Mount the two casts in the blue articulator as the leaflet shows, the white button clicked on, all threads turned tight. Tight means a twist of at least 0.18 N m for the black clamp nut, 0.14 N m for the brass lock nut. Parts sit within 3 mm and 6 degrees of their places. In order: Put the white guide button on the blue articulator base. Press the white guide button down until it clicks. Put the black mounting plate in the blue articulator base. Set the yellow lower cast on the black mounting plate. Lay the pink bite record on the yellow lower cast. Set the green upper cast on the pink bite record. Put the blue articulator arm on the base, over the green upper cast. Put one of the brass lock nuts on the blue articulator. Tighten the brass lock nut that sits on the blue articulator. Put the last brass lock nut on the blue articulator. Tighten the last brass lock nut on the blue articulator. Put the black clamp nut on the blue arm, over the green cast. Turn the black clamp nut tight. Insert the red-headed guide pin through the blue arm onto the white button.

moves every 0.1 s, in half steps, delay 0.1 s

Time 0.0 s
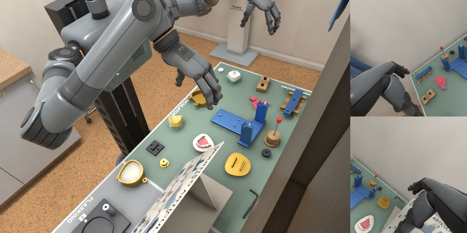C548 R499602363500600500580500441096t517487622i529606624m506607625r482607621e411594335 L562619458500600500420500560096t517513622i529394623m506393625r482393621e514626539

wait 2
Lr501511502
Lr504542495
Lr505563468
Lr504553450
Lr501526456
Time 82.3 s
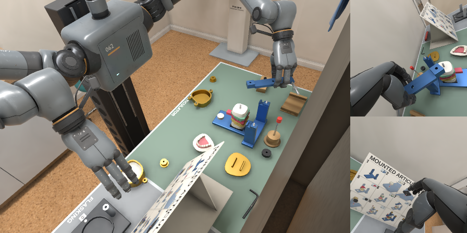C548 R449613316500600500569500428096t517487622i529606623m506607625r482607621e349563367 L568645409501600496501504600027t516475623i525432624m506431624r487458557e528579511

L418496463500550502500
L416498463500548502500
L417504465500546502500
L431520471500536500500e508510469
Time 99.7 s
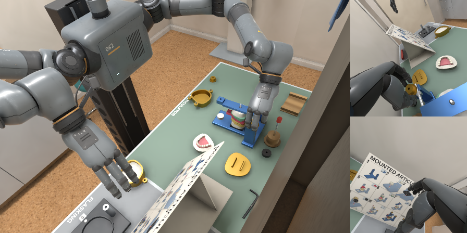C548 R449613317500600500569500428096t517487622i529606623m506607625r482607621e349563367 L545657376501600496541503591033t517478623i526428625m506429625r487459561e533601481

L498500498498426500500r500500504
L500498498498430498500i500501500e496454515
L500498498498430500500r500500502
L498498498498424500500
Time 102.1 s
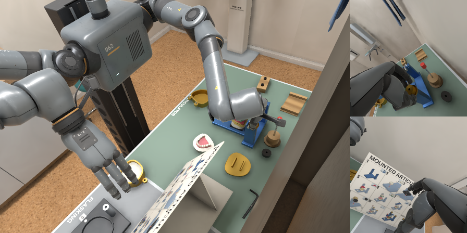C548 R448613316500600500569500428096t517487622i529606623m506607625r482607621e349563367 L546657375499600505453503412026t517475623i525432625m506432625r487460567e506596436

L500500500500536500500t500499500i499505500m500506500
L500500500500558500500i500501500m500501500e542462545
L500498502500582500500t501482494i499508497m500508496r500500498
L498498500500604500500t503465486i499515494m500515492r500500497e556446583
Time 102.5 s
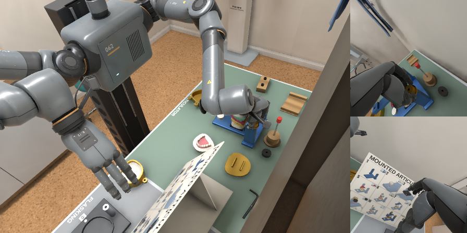C548 R448613316500600500569500428096t517487622i529606623m506607625r482607621e349563367 L546657375501600505426504433020t517473624i525435625m506436625r487460567e512591442

L498498500498612500500t505457479i498520492m500519490
L500498502498612500500t505458478m500520489r500500497e545460597
L500498502500614500500i498519492m500521489r500500497
L500498502500614500500t505462481i499518493m500520490e534484600
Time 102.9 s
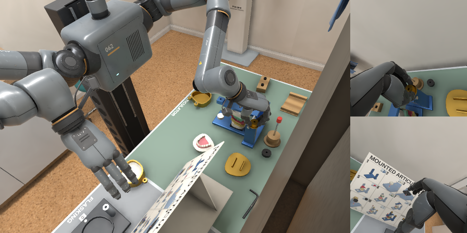C548 R448613316500600500569500428096t517487622i529606623m506607625r482607621e349563367 L545657375504600503401503511015t517469623i525438624m506437624r487460563e523581461

L503498504500614502500t504465484i499516494m500518491r500500497
L503498504500610502500t503469487i499514495m500516493e519498580
L502498502500592500500t502473489i499512496m500514494r500500497
L502500502498574500500t502476491i499511497m500513495r500499497e500486526
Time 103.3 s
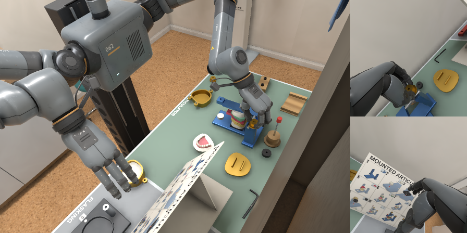C548 R449613316500600500569500428096t517487622i529606623m506607625r482607621e349563367 L544657376504600500442502581015t517468623i525437624m506437625r487459560e529579481

L502500502500564500500t502478492i499510497m500512495
L504500501500560500500t501480493i499509497m500511495
L504500499500556500500t501481494r500499499
L502500500500554500500t501480493i499510497e513540506
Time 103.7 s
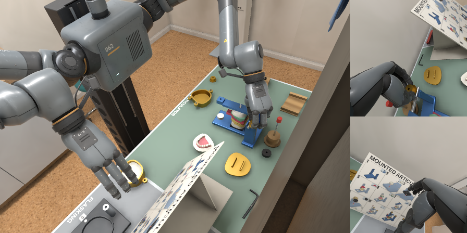C548 R448613316500600500569500428096t517487622i529606623m506607625r482607621e349563367 L545657376503600497486503599016t518469623i525437624m506437624r487459557e529576484

L502500500500554500500t501476492i499511497m500512495r500499499e522576511
L502500500502556500500t502474490m500513494e520592501
L502498500502572500500t501476491m500512495e513604478
L504500501500586502500t502474490i499512496m500513494
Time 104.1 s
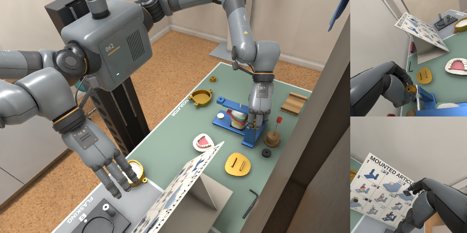C548 R449613317500600500569500428096t517487622i529606623m506607625r482607621e349563367 L545657376503600496529503596015t518469623i525437624m506437624r486457556e532589485

L504500501500592502500i499511496
L504500499500592500500t501476491
L504500499500588500500
L502500500502572500500
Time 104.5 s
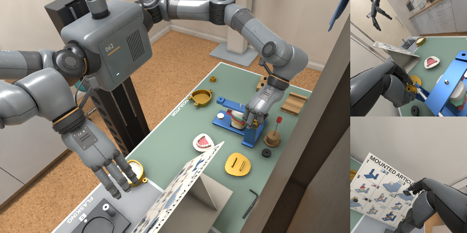C548 R448613316500600500569500427096t517487622i529606623m506607625r482607621e349563367 L545657376499600495583504556015t518469623i525437624m506437624r486457556e530603470

L500500500502552500500
L498500500502528500500
hold
hold
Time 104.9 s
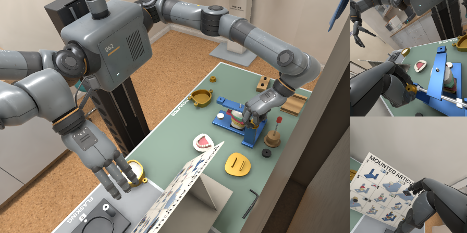C548 R449613316500600500569500428096t517487622i529606623m506607625r482607621e349563367 L546657376497600495596505526015t518469623i525437624m506437624r486457556e521604451

hold
L498500500502498498500t501482494i499508497m500509496
L500500500502496500500t500495499i500502500m500503499
L500500500500492500500t500501500i500499500m500499500
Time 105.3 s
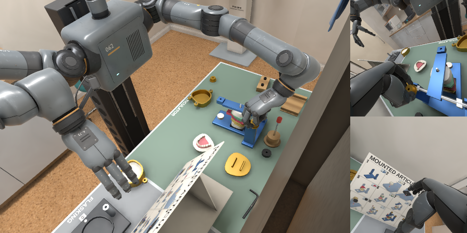C548 R449613316500600500569500428096t517487622i529606623m506607625r482607621e349563367 L546657376497600496596504527016t517469623i525437624m506437624r486457556e520603451

L500500500500484500500t500501500i500499500m500499500
L500500500500466500500t500501500i500498500m500498500
L500500500500444500500t500501500i500498500m500498500
L498500502500422500500t500506500i501494500m500494500r500501502
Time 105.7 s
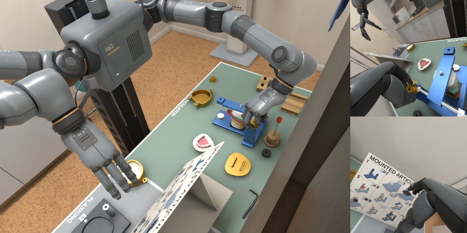C548 R448613316500600500569500427096t517487622i529606623m506607625r482607621e349563367 L545657376498600496589503546021t517472624i525434625m506435625r486457556e525604459

Re502500500 L496498503500408500500t500506500i501493500r500501505e536486616
L496498503498408500500i500496500r500500506
L498498500498418498500t500501500r500501505e511452569
L498498498500422498500r500501505
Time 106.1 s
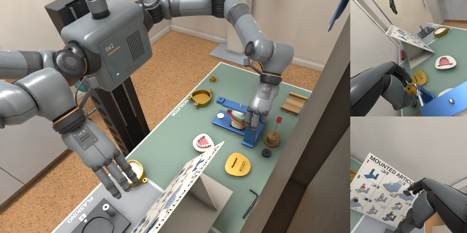C548 R448613317500600500569500428096t517487622i529606623m506607625r482607621e349563367 L545657376501600496542503591032t517478624i526429624m506429625r487458561e533602481

L500498498500426500500r500501504
L500500498498430500500r500501503e496458517
L500500498498432500500
L498498498498428500500r500500501
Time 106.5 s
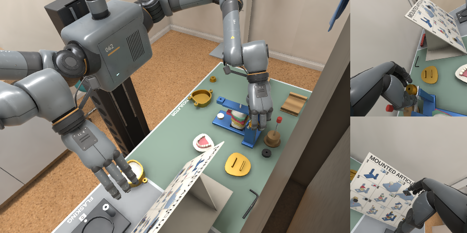C548 R448613316500600500569500427096t517487622i529606623m506607625r482607621e349563367 L545657376503600498489503599032t517477624i526429624m506429625r487460566e533591489

L500500498498418500500
L501500496498410498500e499510466
L501498494500400498500
L501498496500392500500e487506421
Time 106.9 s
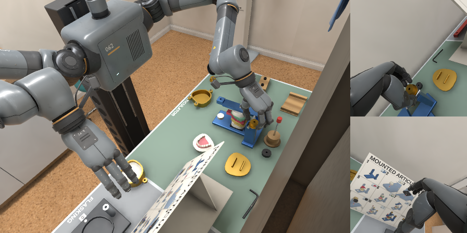C548 R449613316500600500569500428096t517487622i529606623m506607625r482607621e349563367 L545657376504600500433503574032t517477624i526429624m506429625r487460567e533591485

L501500496500386500500
L501500496500384500500e468510395
L502500498502384500500
L502498500502386500500
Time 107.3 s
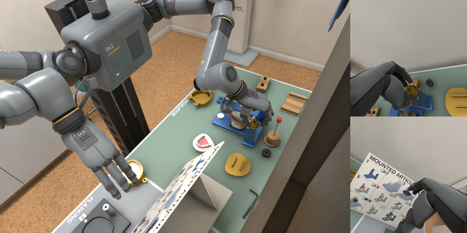C548 R448613316500600500569500427096t517487622i529606623m506607625r482607621e349563367 L545657375503600502400503497032t517477624i526429624m506429625r487460567e528593466

L500502500502392502500e440512399
Re500500498 L498504502504396501500e424486399
L498500502502410500500e421484410
L498496498500432500500e428502429
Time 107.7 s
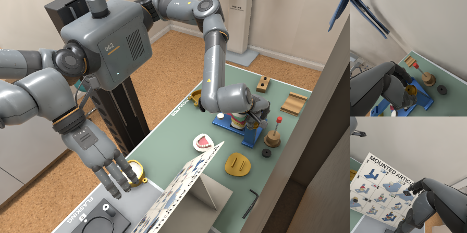C548 R449613316500600500569500427096t517487622i529606623m506607625r482607621e349563367 L546658375500600505433503426032t517477624i526429624m506429625r487460567e515595445

L500496498500458500500
L500498502500482500500
hold
hold
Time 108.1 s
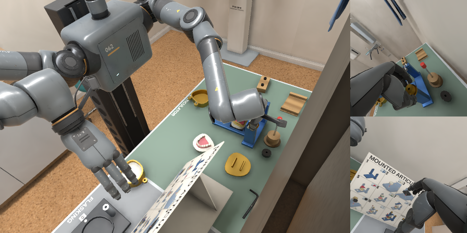C548 R448613316500600500569500427096t517487622i529606623m506607625r482607621e349564367 L545657375499600504455503411032t517477624i526429624m506429625r487460567e504596434

hold
hold
hold
L500502500
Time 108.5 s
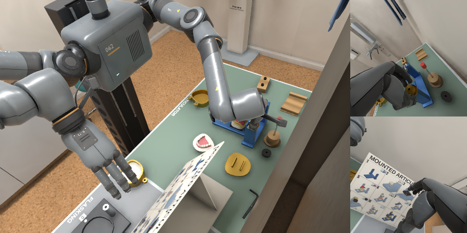C548 R448613316500600500569500428096t517487622i529606623m506607625r482607621e349564367 L546657375499600504455503411032t517477624i526429624m506429625r487460567e504597435

hold
hold
hold
L500498500500502500500t500497500i500502500m500503500
L500498500500506500500t500495500i499508500m500505500
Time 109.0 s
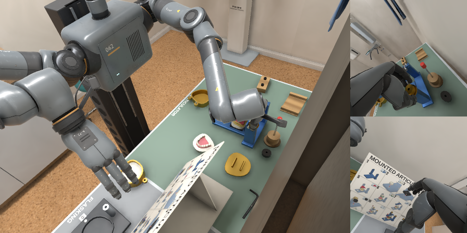C548 R448613316500600500569500428096t517487622i529606623m506607625r482607621e349564367 L546657375499600504455503411032t517477624i526429624m506429625r487460567e504597434

L500500500500510500500t500495500i499510500m500505500
L500500500500514500500t500495500i500505500m500505500
L500500498500532500500t500496500i500499500m500505500
L498500498500552500500t500496500i500499500m500501500
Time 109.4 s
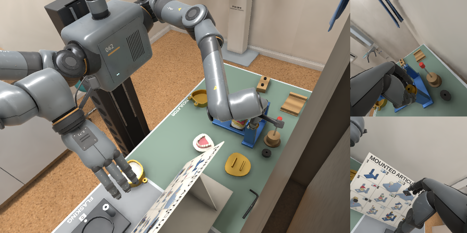C548 R449613316500600500569500428096t517487622i529606623m506607625r482607621e349564367 L546657375499600505449503414021t517472624i525436625m506434625r487460567e506595436

L498500500498576500500t500493498i500506499m500504498e553448563
L500498500498594500500t502477491i499515495m500513494r500500498
L498500502500604500500t504464483i498521492m500520490r500500497
L496498503500606500500i499518493m500518491e544460587
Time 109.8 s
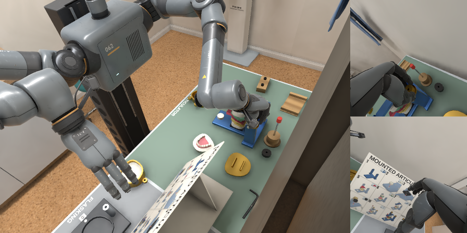C548 R448613316500600500569500428096t517487622i529606623m506607625r482607621e349563366 L545657375501600504411503454016t518469623i525438624m506436624r487459566e517585449

L498498502500604500500t503466484m500518492r500500497
L499498504500606500500t503468485i499516494m500517492r500500497e535480594
L501498504498606500500t503470487i499515495m500516493
L501498504500604500500t502473489i499514495m500515493r500500497e524498586
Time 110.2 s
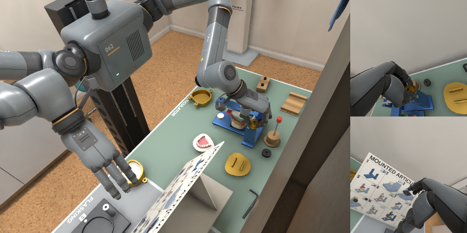C548 R448613316500600500569500427096t517487622i529606623m506607625r482607621e349563367 L544658375504600503405503532014t517468623i525438624m506436624r487459562e526579468

L503498504500602500500t502476491i499512496m500514494
L503500504500600502500t501479492i499511496m500512495r500499497e502482544
L505500503500580502500t501481493i499510497m500511496
L504500501498554500500t501483494i499509497m500511496r500499498e492478501
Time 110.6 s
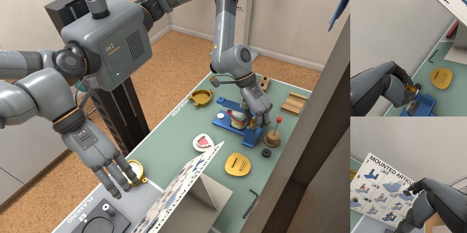C548 R449613316500600500569500428096t517487622i529606623m506607625r482607621e349563366 L544657376504600499456503590015t517468623i525438624m506436624r487459559e529577483

L504498499498526500500r500499498
L504498499500508500500t501480493i499510497
Lt501482494i499509497m500510496r500499499
Lt500483495i499508498
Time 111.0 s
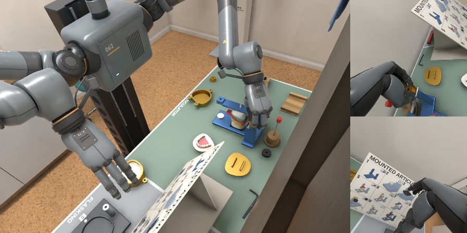C548 R448613316500600500569500428096t517487622i529606623m506607625r482607621e349563367 L544657376504600497480504598015t517469623i525438624m506436625r487458557e528574483

Lt500486496i500506498m500507497
L502498500500496500500t500495499i500502499m500503499
L502498500500494500500t500500499i500499500m500499500
L502498500500492500500t500501500i500498500m500499500
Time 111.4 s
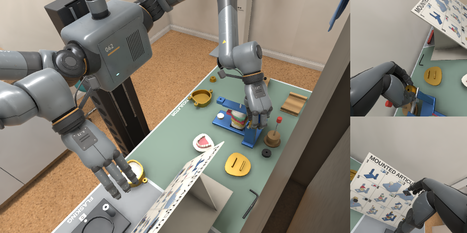C548 R448613316500600500569500428096t517487622i529606623m506607625r482607621e349563367 L544657376504600497479504598017t517470623i525438624m506436625r486457556e528574483

L502498500500486500500t500501500i500498500m500498500
L500500500500468500500t500501500i500498500m500498500
L500500500500446500500t500505500i501494500m500494500r500501502
L499500496500422500500t500506500i501494500r500501505
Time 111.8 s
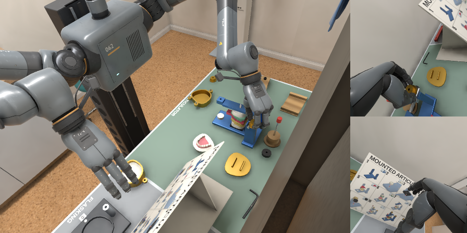C548 R448613316500600500569500428096t517487622i529606623m506607625r482607621e349563367 L545657376504600498461503592022t517473623i525435624m506433625r486457556e528575483

L499500496500404500500t500504500r500501505e491502449
L499500496498396500500i500497500r500501505
L499500494500396500500r500501505e474502415
L499502496502394500500r500501505
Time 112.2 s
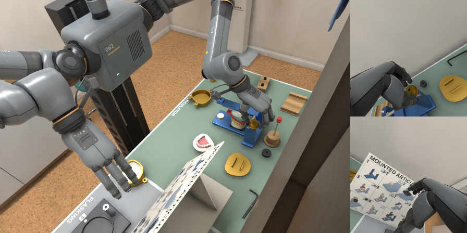C548 R448613316500600500569500428096t517487622i529606623m506607625r482607621e349563366 L545657375504600501410503543031t517477623i526429624m506429625r487459562e527577474

L502500498502394500500
L502502500502394500500e455526407
L500502500502396500500
L498500500502398500500
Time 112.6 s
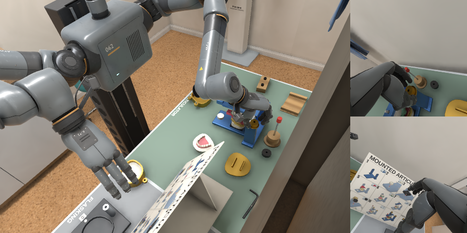C548 R448613316500600500569500427096t517487622i529606623m506607625r482607621e349563367 L546657375502600504406503466032t517477623i526429624m506429625r487460566e519581454

L500502500500404502500
L500502500500422502500
L500502502502444502500
L500502502502468500500
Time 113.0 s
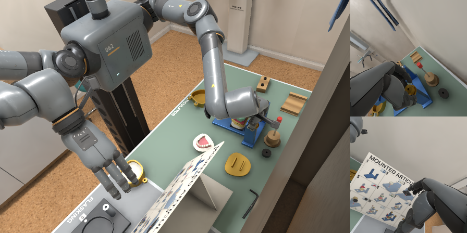C548 R448613316500600500569500427096t517487622i529606623m506607625r482607621e349563367 L546657374499600504447503415032t517477623i526429624m506429625r487460566e508593438

hold
L500498502
hold
hold
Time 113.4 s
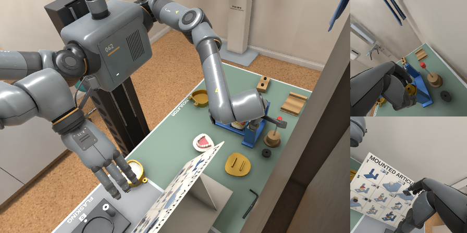C548 R448613316500600500569500427096t517487622i529606623m506607625r482607621e349563367 L546657375499600505455504411032t517477623i526429624m506429625r487460566e503597434

L500500502500502500500t499499500i500501500m500502500
L500500502500504500500t499493500i499506500m500505500
L500500500498508500500t500490500i499510500m500505500
L502500500498516500500t500496500i500504500m500506500
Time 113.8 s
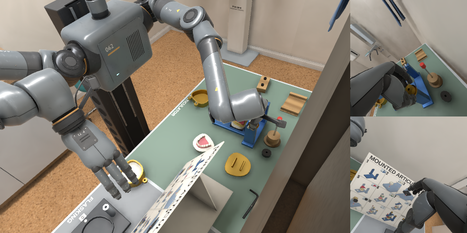C548 R448613316500600500569500428096t517487622i529606623m506607625r482607621e349563367 L546657375499600505453504412026t516474623i525432625m506432625r487460566e504596435

L500500500500532500500t500497500i500505500m500506500e526468527
L498500502500552500500t501493498i500504499m500504498
L498500500500576500500t503476491i499512496m500510495r500500498
L498500500500596500500t504466486i499516494m500514493r500500497e550444572
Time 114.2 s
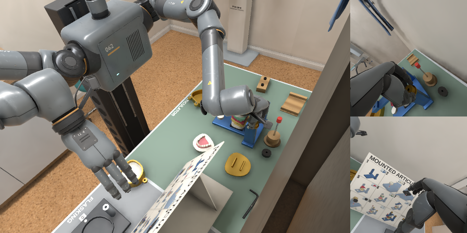C548 R448613316500600500569500428096t517487622i529606623m506607625r482607621e349563366 L546657375500600505428503431018t517471623i525437625m506436625r487460566e510590441

L498498502500604500500t503466485i499517494m500515493
L498498502500604500500t504464483i499518493m500517492r500500497
L499498504498606500500r500500497e541468591
L501498504498606500500t504467485i499516494m500516493
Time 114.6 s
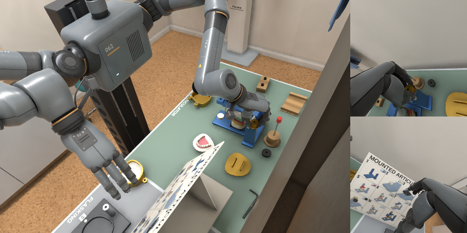C548 R448613316500600500569500427096t517487622i529606623m506607625r482607621e349563367 L545658375504600503400503503014t517468623i525438624m506436624r487460563e521580458

L501498504500604500500t504470487i499514495m500514494r500500497e530490589
L501498504500604500500t503473489i499513496m500513495
L503498506500604500500t503476491i499512496m500512495r500499497e516498571
L503500506500602502500t502478492i499511496m500511495e502484544
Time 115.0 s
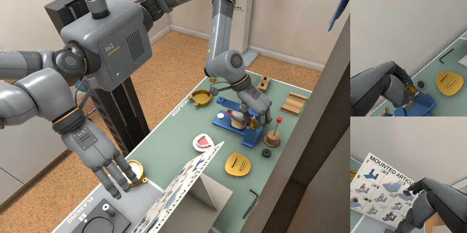C548 R449613316500600500569500428096t517487622i529606623m506607625r482607621e349563366 L544658376504600500432503573015t517468623i525438624m506435624r487460559e528577477

L505500503500580500500t502481493i499510497m500510496r500499498e494478515
L504500501498554500500t501482494m500509496r500499498
L504498499500528500500
L504498499t502480493i499511496m500510496r500499499
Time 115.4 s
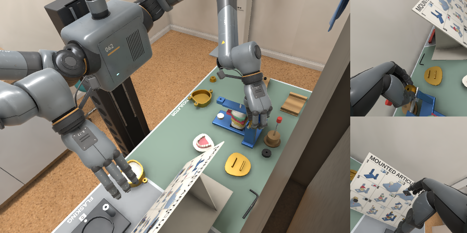C548 R448613316500600500569500428096t517487622i529606623m506607625r482607621e349563366 L544657376504600497479504598016t517469623i525437625m506435624r487458557e527573482

Lt502479492
Lt502477492m500511496
Lt501482494i499509497m500508497
L502498500500496500500t500494498i500503499m500503499
L502498500500494500500t500501500i500499500m500499500
